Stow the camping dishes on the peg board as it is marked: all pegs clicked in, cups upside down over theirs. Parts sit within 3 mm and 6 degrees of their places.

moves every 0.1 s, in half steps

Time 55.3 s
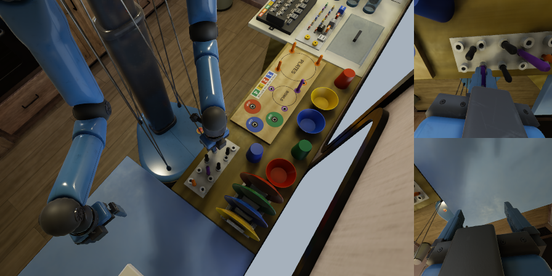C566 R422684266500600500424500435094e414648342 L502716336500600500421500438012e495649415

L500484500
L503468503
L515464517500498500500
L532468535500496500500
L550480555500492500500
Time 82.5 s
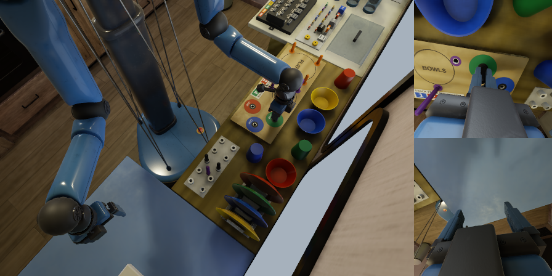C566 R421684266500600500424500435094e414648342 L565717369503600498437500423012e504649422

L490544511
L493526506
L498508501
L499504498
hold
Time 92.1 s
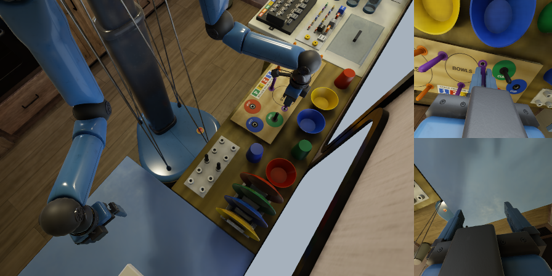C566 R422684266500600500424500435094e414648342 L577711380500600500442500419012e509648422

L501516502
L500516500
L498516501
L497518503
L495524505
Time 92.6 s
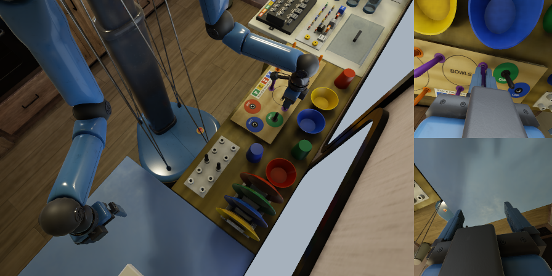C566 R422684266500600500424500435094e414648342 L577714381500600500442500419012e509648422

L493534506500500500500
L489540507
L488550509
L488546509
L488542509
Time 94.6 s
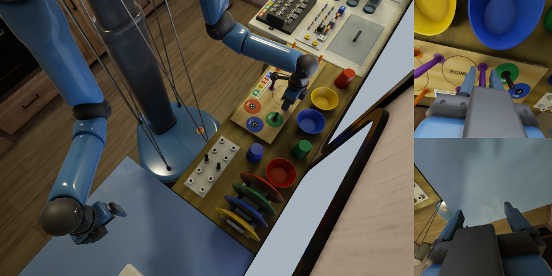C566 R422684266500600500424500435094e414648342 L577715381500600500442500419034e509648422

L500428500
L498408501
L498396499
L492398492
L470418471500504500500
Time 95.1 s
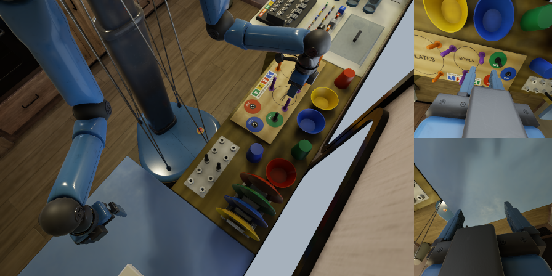C566 R422684266500600500424500435094e414648342 L575688379501600499441500419034e509648421

L446446452501508502500
L428482440501508502500
L422512434500508500500
L419524430500508500500
L422526432501508502500
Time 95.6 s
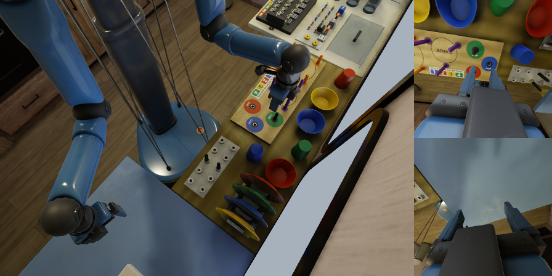C566 R422684266500600500424500435094e414648342 L555687362501600500435501424034e504649420

L422528432501510502500
L422530432498510501500
L422528432498508501500
L420528432499508502500
L419528430498508501500
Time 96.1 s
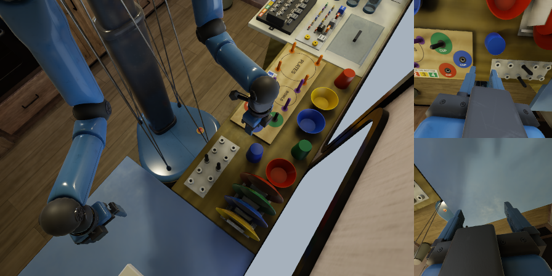C566 R422684266500600500424500435094e414648342 L536694345500600500429500429034e501648416

L421528430500508500500
L421528430501510502500
L421526430498510501500
L424526431498508501500
L429526436498508501500
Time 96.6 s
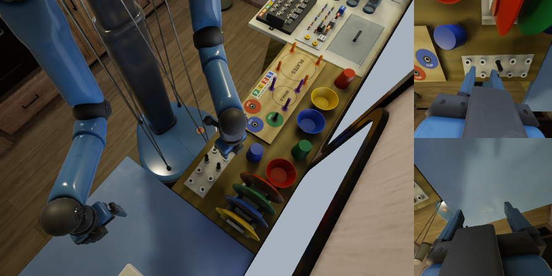C566 R422684266500600500424500435094e414648342 L512702324501600500423501436034e499646404

L444520451498506501500
L460512467499504502500
L479506483
L494502493
hold
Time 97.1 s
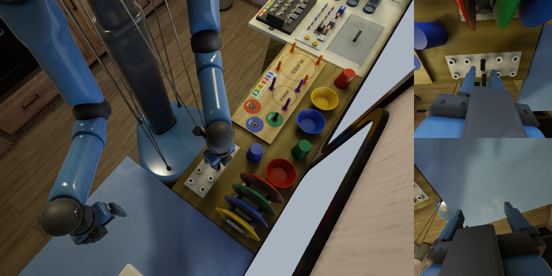C566 R422684266500600500424500435094e414648342 L505704318500600500421500438034e497644398

L502500499500500500500
hold
hold
hold
L499514502
L499528502
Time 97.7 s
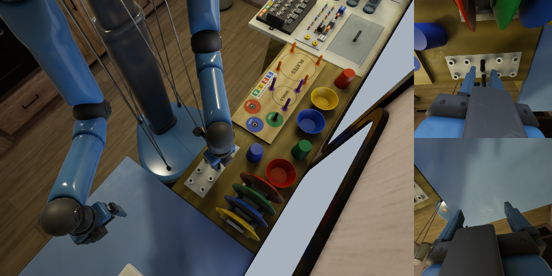C566 R422684266500600500424500435094e414648342 L505706318500600500421500438034e497644397

L501538502
L500538500
L500532500
L500524500
L500514500
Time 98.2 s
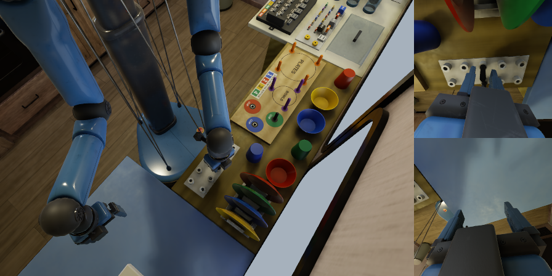C566 R422684265500600500424500435094e414648342 L505715318500600500421500438034e497643397

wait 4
L500500500500500500466
hold
L500498500
hold
hold
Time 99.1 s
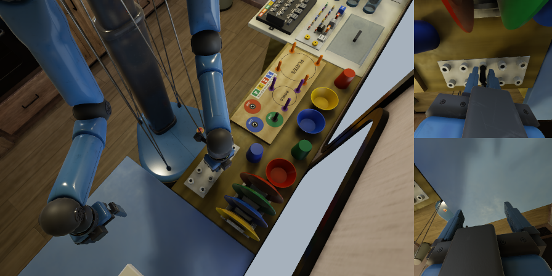C566 R422684266500600500424500435094e414648342 L505715318500600500421500438015e497643396

hold
hold
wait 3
L500482500
L501466504
L512464524500498500500
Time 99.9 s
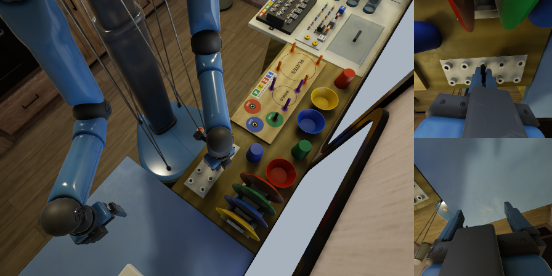C566 R422684265500600500424500435094e414648342 L505712318500600500421500438012e497644397

L527470549500496500500
L542482572500494500500
L550492586500492500500
L554498593502490499500
L554498593502490499500
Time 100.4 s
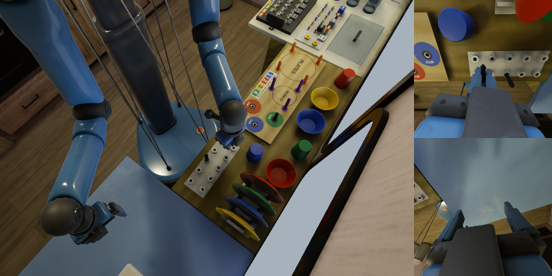C566 R422684266500600500424500435094e414648342 L515707335499600499425499434012e497649416

L554498593502492499500
L553498591499492498500
L553498591499492498500
L554498593502492499500
L554498593502490499500
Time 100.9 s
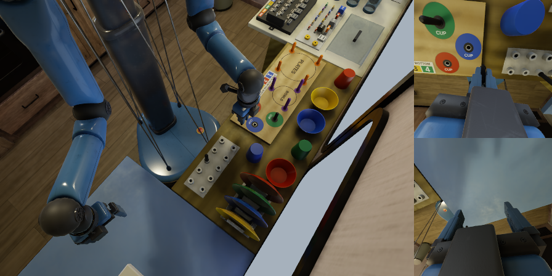C566 R422684266500600500424500435094e414648342 L531706364499600499431499427012e492650434

L553498591501490498500
L550498586501492498500
L544502573502494499500
L529514546502496499500
L514526521
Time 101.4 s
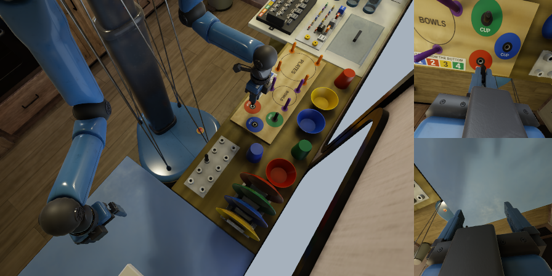C566 R422684266500600500424500435094e414648342 L543707384500600499437499423012e485649439

L505518505
L500506500
hold
L500500500
hold
hold
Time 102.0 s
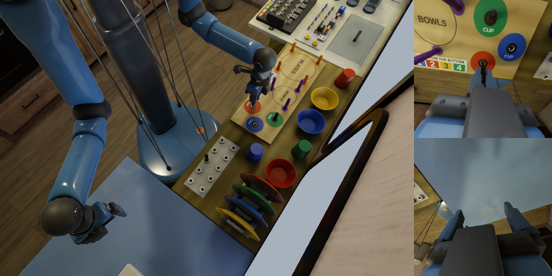C566 R422684266500600500424500435094e414648342 L543710385500600500436500423012e485649439

L502506499
L502512499
L500516500
L501518502
L499518502
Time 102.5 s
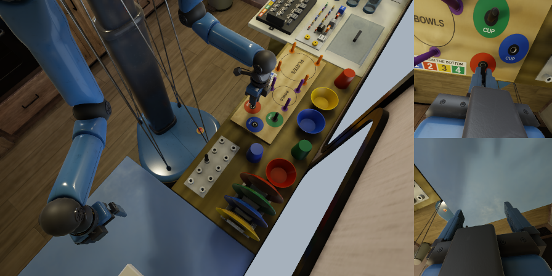C566 R422684266500600500424500435094e414648342 L543713385500600500436500423012e485649439

L497518505
L495526505
L494530508
L492534510
L491538513
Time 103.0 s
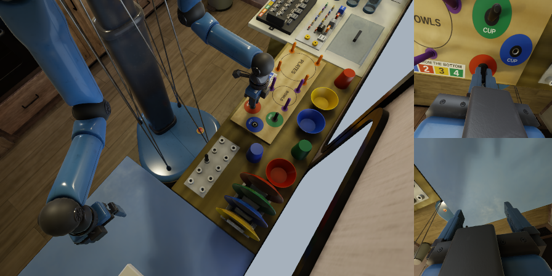C566 R422684266500600500424500435094e414648342 L543716385501600499436500423012e485649439

L491540513
L492538510
L497522505
L500508500
L500504500
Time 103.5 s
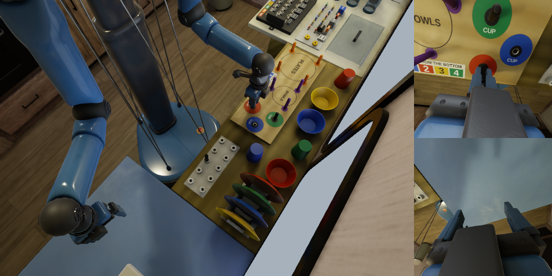C566 R422684266500600500424500435094e414648342 L543716385500600500437500423012e485649439

hold
hold
hold
L500504500500500500522
hold
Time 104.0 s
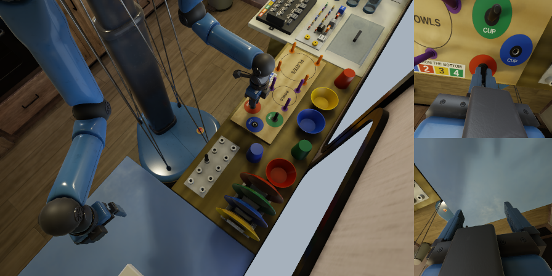C566 R422684266500600500424500435094e414648342 L543716385500600500437500423012e485649439

hold
hold
hold
hold
L501494502
